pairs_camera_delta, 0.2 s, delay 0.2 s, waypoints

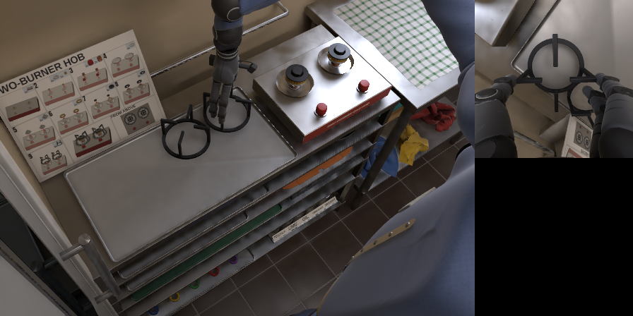R -36 -191 1439, -4 52 85, -28 81 -51, 136, tips 0 -81 179, 15 86 178, -15 70 182. Base. Camera 1229, 4 -53 -85

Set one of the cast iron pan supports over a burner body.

position x=+0 y=-6 z=-10 rotation rx=-0.1 ry=+0.1 rz=-0.1 grip=-14 thumb thumb_x=+0 thumb_y=+12 thumb_z=+2 index index_x=+0 index_y=-20 index_z=+4 middle middle_x=+0 middle_y=-1 middle_z=-1 | base forward=+0 left=+0 turn_left=+0.0
